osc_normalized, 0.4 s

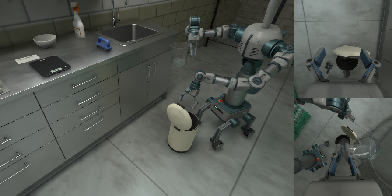R 569 -83 953, 19 51 -84, 90 -44 -7, 9. L 705 130 687, 34 13 -93, 37 -93 1, 96. Base. Camera 1329 808 1441, -33 -70 -63, -92 39 5

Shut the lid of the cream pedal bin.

[0.230, -0.199, 0.489, -0.034, -0.092, -0.019, 1.00, -0.129, -0.181, 0.020, 0.000, 0.000, 0.000, -1.00, 0.000, 0.000, 0.000]
